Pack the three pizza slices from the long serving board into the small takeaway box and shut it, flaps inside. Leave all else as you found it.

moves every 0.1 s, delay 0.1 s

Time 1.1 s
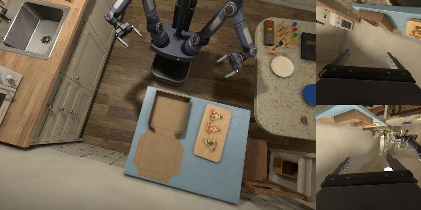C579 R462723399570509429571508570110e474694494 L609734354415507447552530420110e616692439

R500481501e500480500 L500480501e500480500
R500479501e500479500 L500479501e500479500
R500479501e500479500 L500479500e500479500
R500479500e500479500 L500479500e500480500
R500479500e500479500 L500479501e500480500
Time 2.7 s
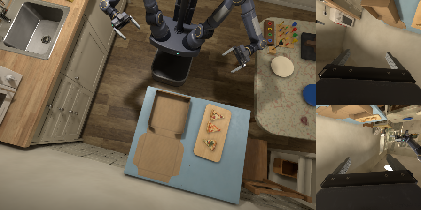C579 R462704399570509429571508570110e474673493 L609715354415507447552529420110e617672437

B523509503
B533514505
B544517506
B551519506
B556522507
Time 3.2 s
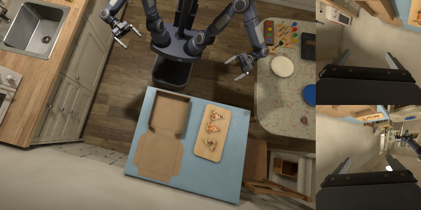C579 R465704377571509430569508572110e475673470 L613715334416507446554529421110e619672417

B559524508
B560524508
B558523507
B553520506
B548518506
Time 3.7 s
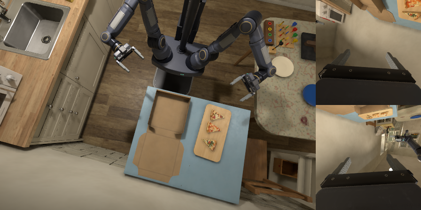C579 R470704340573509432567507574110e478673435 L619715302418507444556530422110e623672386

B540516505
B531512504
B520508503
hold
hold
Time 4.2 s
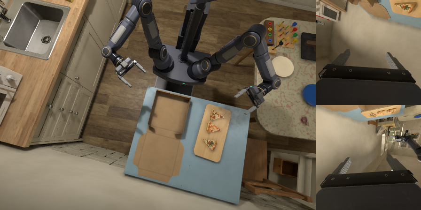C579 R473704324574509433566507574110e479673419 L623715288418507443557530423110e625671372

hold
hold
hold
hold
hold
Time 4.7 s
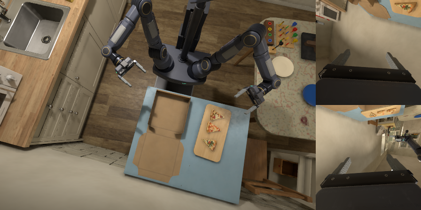C579 R473704324574509433566508574110e479673419 L622715288418507443557530423110e625672372

R500501499499499502500 L499500501499501498500
R501504497499497505496 L498502501497503496496
R502508493498495509500 L496504501494506493500
R502510490496493513493 L495506501492508491492
R502512488496492514500 L494507501492510489500
R502513488496491515500 L493508501491510488497
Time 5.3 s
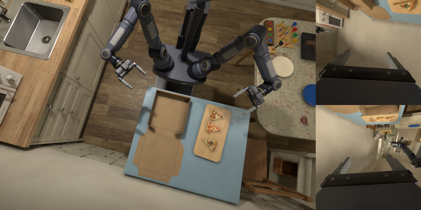C579 R474707321577518439557521579105e476672412 L621718289414512450551516416102e626672368

R501513488496491516497 L494507501490510488500
R501513488495491516494 L494507501490510488496
R502513488495491516500 L494508501491510488500
R501513488496492516496 L494508501491510487497
R501513488496492515500 L495508501491510488500
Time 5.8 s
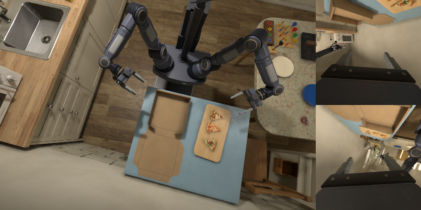C579 R475715314579537451534541585093e472672404 L617722288410525464535489407092e627673365

R501513488495491516497 L495508501490511488496
R501513488495491516500 L495508501490510488500
R500512488496492515497 L495507502491510488497
R500512488496492515500 L495507502491510488500
R500513487495491516497 L495508500490510487496
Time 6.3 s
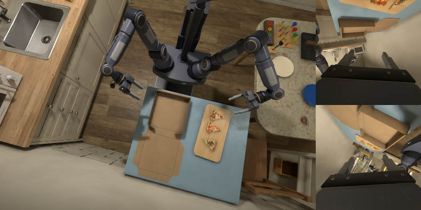C579 R475722306573556459506554584087e470673396 L614727289412540476511467406085e627673364

R500513487495491516500 L496508501490510487500
R500512488495491516497 L496508501491510487497
R500512488496492516500 L496508501491510488500
R499512487496491516497 L496508500490510488496
R499512488496491515500 L496507500491510488500
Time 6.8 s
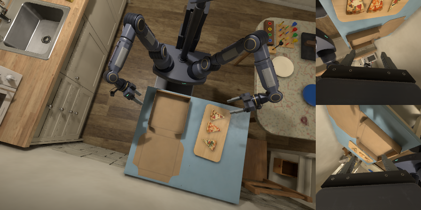C579 R475730299559573466474558577078e470674390 L612732288419556483484451414074e627673365

R499512488495492516496 L496508501491510488496
R499512487495492516500 L496508501490510488500
R499512487495491516497 L497508500490510488497
R499512486495491516500 L497507499491510487500
R499511487496491516497 L496507500491510488497
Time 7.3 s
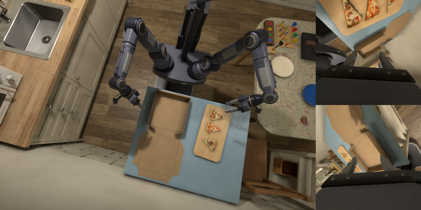C579 R474737291542585467445552566071e471674384 L610736288431571486457444430067e626672367

R499511486496491516500 L496507500490510488500
R499511486495492516497 L497508499490510488496
R499511487495492515500 L497507499491510488500
R499510487495491515497 L497507500491510487497
R498510486495491516500 L497507499490510487500
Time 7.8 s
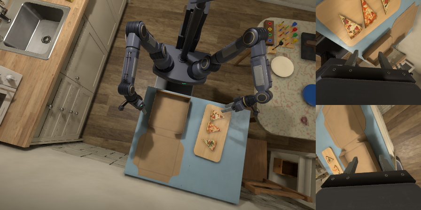C579 R474743283521591465422537551062e473674379 L608741287446583484432446450057e627672371

R499510486495491516497 L497507499490510488496
R499510486495492516500 L497507499491510488500
R499510486496492515497 L496506498491510488497
R499510485496491516500 L496506498490510488500
R498509486495491515500 L497506499490510488496
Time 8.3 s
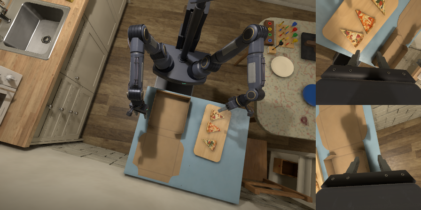C579 R473749275500592460407515534056e477675374 L606745285463590478413457474050e627672375

R499507489496493512500 L497506499490510488500
R499505493497496509500 L497506498491510488497
R500503497498498505500 L497506498490510487500
R500500500499499501497 L496505498490510487496
R499498501500500500497 L496505498491510488500
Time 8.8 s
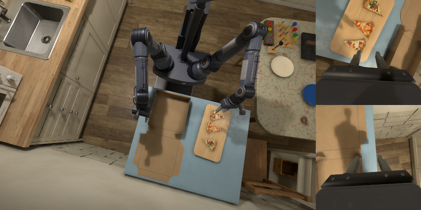C579 R473752270489588454403500524056e479675371 L605749284479592466403477499039e628673379

R500499501500500500497 L496506498491510489497
L497511498491508490500
R500499501 L498517499492507491500
L498528500495505493500
L499536500497503496500
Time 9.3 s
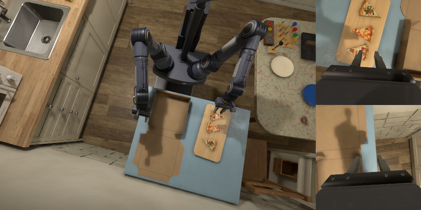C579 R473752270489588454403500524053e479675371 L603756282490589455401497517036e627672378

L500534500
L500526501
L500515502500500500500
hold
hold
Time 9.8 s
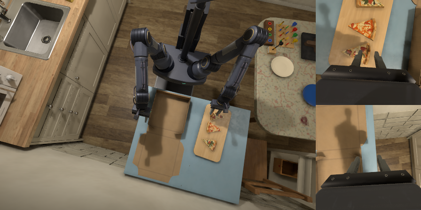C579 R473752270489588454403500524053e479675371 L603770282491588454402500519036e627672371

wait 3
R500499502
L500499501
hold
hold
L500501501
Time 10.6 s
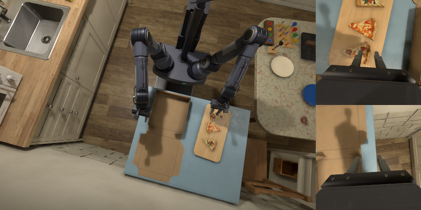C579 R473752270489588454403500524053e479675371 L603769282491588454402500518036e627672371

L500504501
L501508501500501500500
L501512501
L501515501
L500515502500501500497
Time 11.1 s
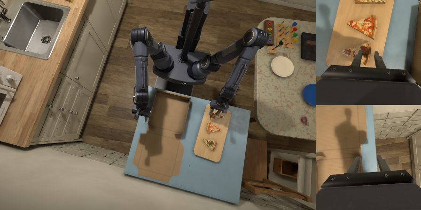C579 R473752270489588454403500524053e479675371 L603775282491588454402500519036e627672366

L500512502500501500496
R500499501 L501508501
hold
L500501501
L499500501500500500497
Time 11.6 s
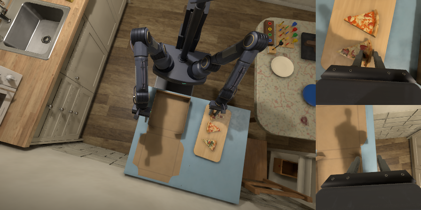C579 R473752270489588454403500524053e479675371 L603779282490588454402500520032e626673363

hold
L500500501500500500497
hold
L499500501500500500497
hold
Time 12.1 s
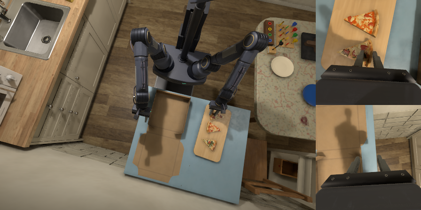C579 R473752270489588454403500524053e479675371 L603779282491588454402500520024e626673363

L499500501500500500497
hold
L500500501500500500497
hold
L500500501500500501497
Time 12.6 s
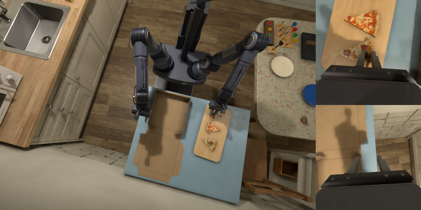C579 R473752270489588454403500524053e479675371 L603779282491588454402501520019e626673363

hold
L500500501500500500497
hold
L499500501500500500497
hold
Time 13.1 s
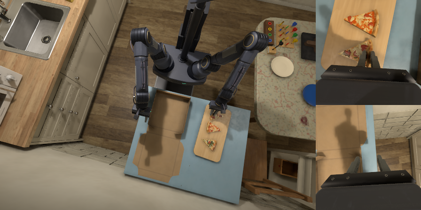C579 R473752270489588454403500524053e479675371 L603779282491588454402500520011e626673363

L500500501500500500497
L500500501
hold
hold
L500496501
L499490501
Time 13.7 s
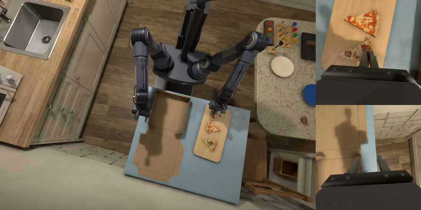C579 R473752270489588454403500524053e479675371 L603778283491588454402500520008e626673364

L498479501500500500497
L496468501
L493457501
L490453502500501501500
L483456503500503501500
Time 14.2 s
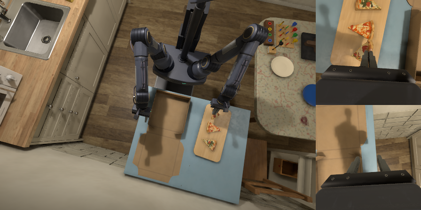C579 R473752270489588454403500524053e479675371 L600760283490588454402500521003e627672376

L474462504500506500500
L463472505500511500500
L455482507500514500500
L448488508500516500500
L446492508499517500500
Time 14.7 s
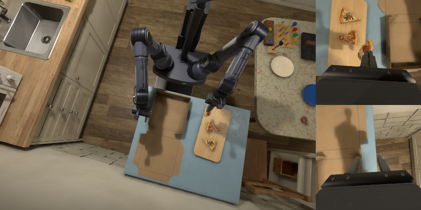C579 R472752270489588454403500524053e479675371 L579747286481588457409500541003e629673376

L445493509499518500500
L445492509500519501500
L445492509500519501500
L448493509500517501500
L456494508500514501500
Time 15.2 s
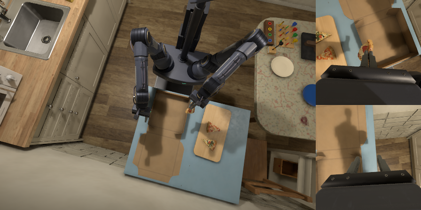C579 R472752270489588454403500524053e479675371 L547743291466588467429500571002e625672362

L469495506500511500500
L485497504
hold
L500499501499500501500
hold
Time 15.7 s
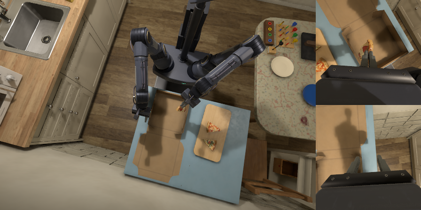C579 R472752270489588454403500524053e479675371 L541742292464588469434500576002e622672357

hold
hold
hold
hold
L501506500
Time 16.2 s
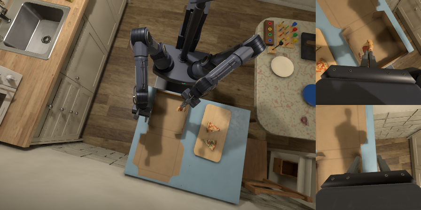C579 R472752270489588454403500524053e479675371 L541742292464588468434500575002e622672357

L501514500
L500526500
L500536501
L497539504
L494538508
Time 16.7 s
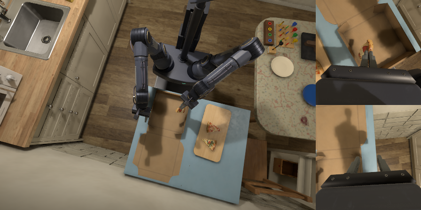C579 R472752270489588454403500524053e479675371 L540757292464588469434500575002e619673352

L490532514
L487528517
L487525516
L489525514
L493524510
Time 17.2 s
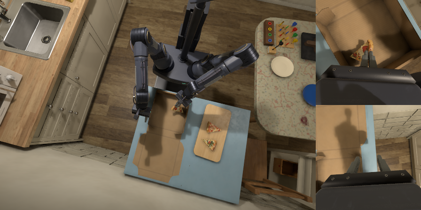C579 R472752270489588454403500524053e479675371 L534773299464588468434500575002e611673344

L495523508
L496518506
L498512505500500500522
hold
L500500501
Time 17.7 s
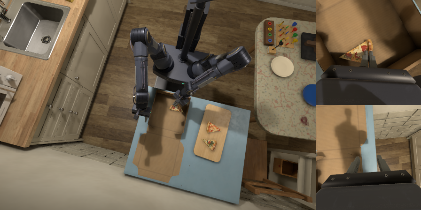C579 R472752270489588454403500524053e479675371 L532782302464588469434500575002e603674342

hold
hold
hold
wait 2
L500492501
L501483501500500500503
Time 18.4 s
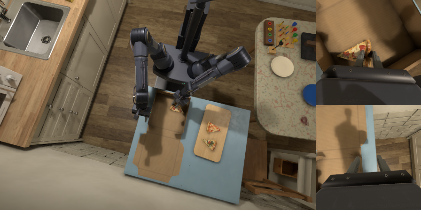C579 R472752270489588454403500524053e479675371 L532781302464588469434500575024e604674342

L503472499
L506464496500499500504
L513466492500496500500
L522474486500494500506
L532483479500491500500
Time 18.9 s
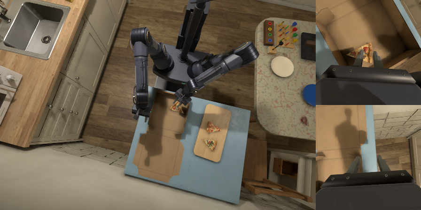C579 R472752270489588454403500524053e479675371 L536766299465588467431500573030e616672350

L540492473499488500500
L544496470499487500500
L545497471500487500500
L546497470500487500500
L545498470499487500504
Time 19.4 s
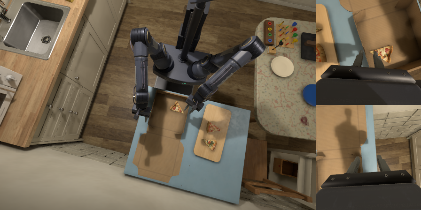C579 R472752270489588454403500524053e479675371 L559762283473588460417500556030e623673356

L544498471499487500500
L545497471499487500505
L545498471499488500500
L543500472499488500500
L537508476499489500500
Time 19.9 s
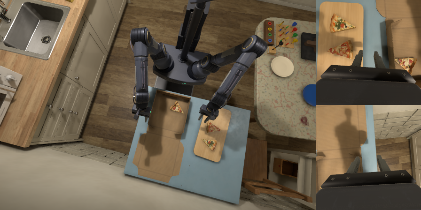C579 R472752270489588454403500524053e479675371 L583761267483587454406500535035e624673355

L528516483500492500500
L518518490500495500500
L509516495499497500500
L503510499
hold
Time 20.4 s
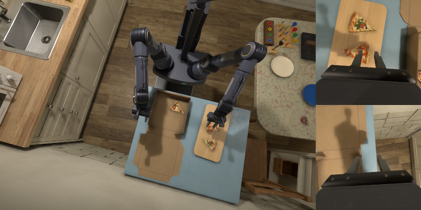C579 R473752270489588454403500524053e479675371 L594770259488587452403500524035e623675349

hold
hold
hold
L500501501
L500504501
L500508500
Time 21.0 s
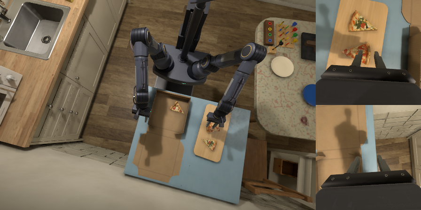C579 R473752270489588454403500524053e479675371 L594771259488587452403500524035e623675348

L500512500500501499500
L500515501
L500515501500501500497
L500511500500500500496
L500508501500500500500
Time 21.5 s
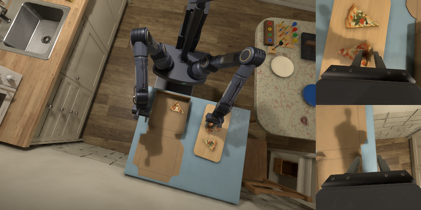C579 R473752270489588454403500524053e479675371 L595778259488587452403500525035e622676344

L500504501
L500501501500500500497
hold
L500501502501500500497
L500501502
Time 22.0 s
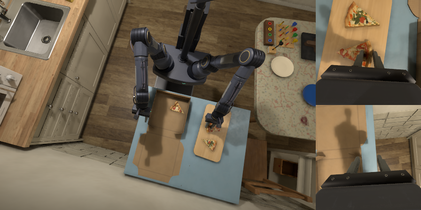C579 R473752270489588454403500524053e479675371 L595779259488587452403501525026e622676343

L499500501500500501497
hold
L499501502500501500497
hold
L499500501501500500497
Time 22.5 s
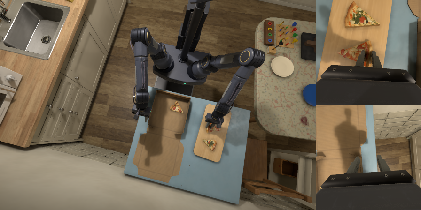C579 R473752270489588454403500524053e479675371 L595779259488587452403501526021e622676343

hold
L499501501500500501497
hold
L499500502500500500497
hold
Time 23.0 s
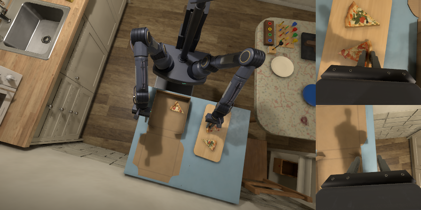C579 R473752270489588454403500524053e479675371 L595779259488587452403501525014e622676343

L499501501501500500497
hold
hold
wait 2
L499500502500500501497
hold
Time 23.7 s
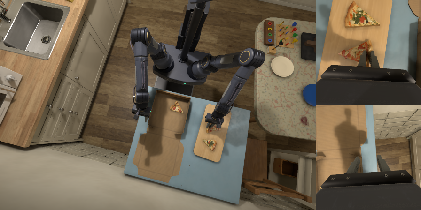C579 R473752270489588454403500524053e479675371 L595779259488587452403501525008e622677343

L499497501
L499491501
L498480502
L496469503500500500497
L491458504
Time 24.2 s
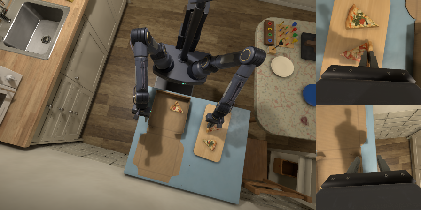C579 R473752270489588454403500524053e479675372 L594773259488587452403500525003e623675348

L487453506500501500500
L481455509500503500500
L475463512500505500500
L466473516500509500500
L458482519500512500500
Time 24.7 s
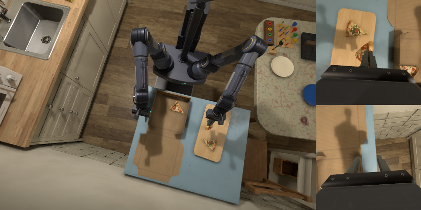C579 R473752270489588454403500524053e479675371 L584751264485587453405500531003e624673358

L453490522500514500500
L449493523500516500500
L448494524500517500500
L449495524500517500500
L449495524500517501500
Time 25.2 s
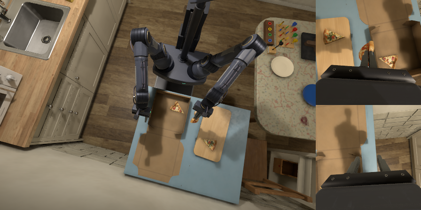C579 R472752270489588454403500524053e479675371 L557746276473587459418501557002e622672356

L449494524500516501500
L449494525500516500500
L449495525500517500500
L449495525500517500500
L453495523501516500500e483504478
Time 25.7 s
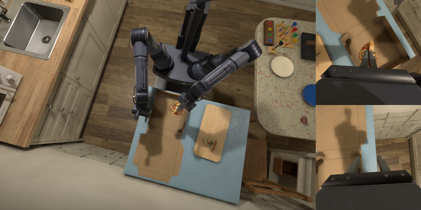C579 R472752270489588454403500524053e479675371 L529744288462587470439501579002e614673347

L461495519501513501500
L474497513500508501500
L486498509500505501500
hold
hold
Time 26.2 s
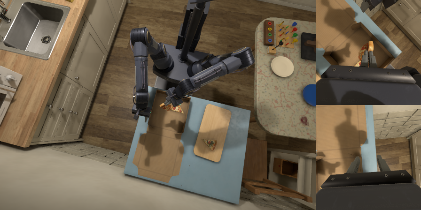C579 R472752270489588454403500524053e479675372 L514742296456587478454500589002e609674341

hold
hold
hold
hold
hold
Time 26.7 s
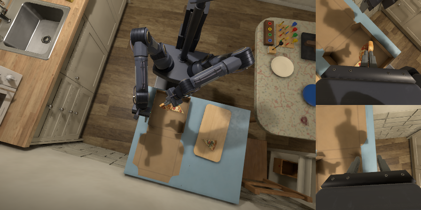C579 R472752270489588454403500524053e479675371 L514742296456587478454499589002e609674341

hold
hold
L500505501
L500513501499500500500
L501526501
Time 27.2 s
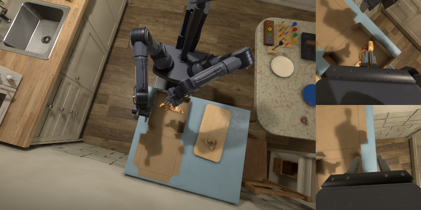C579 R472752270489588454403500524053e479675371 L514744296456587478454500589002e608674341

L501535502
L499539505
L496537510
L493533516
L491527519
